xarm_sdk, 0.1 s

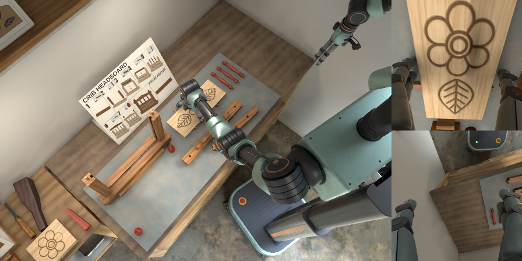R 381 -352 337, 0 0 -100, 0 100 0, 126, tips 0 -75 146, 12 74 147, -12 74 147. L 589 200 35, 0 0 -100, -97 -26 0, 126, tips 0 75 146, 12 -74 146, -12 -74 147. Base. Camera 59 531 1415, 30 -20 -93, -56 -83 0
right.set_servo_cartesian([381.2, -351.5, 336.9, 179.9, -0.1, -180.0])
right.set_gripper_position(850)
right.move_thumb(0.0, -74.9, 145.6)
right.move_index(11.5, 73.6, 146.7)
right.move_middle(-11.5, 73.6, 146.7)
left.set_servo_cartesian([589.4, 199.6, 35.4, -180.0, 0.1, -75.1])
left.set_gripper_position(850)
left.move_thumb(0.0, 75.1, 145.7)
left.move_index(11.5, -74.0, 146.4)
left.move_middle(-11.5, -73.7, 146.5)
base.move(0.0, 0.0, 0.0)

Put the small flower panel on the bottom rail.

right.set_servo_cartesian([381.1, -351.7, 336.8, 179.9, 0.0, -180.0])
left.set_servo_cartesian([589.5, 199.7, 34.7, -179.9, 0.0, -75.1])
left.move_thumb(0.0, 72.5, 145.7)
left.move_index(11.5, -71.5, 146.5)
left.move_middle(-11.5, -71.3, 146.5)
base.move(-0.2, 0.0, 0.0)
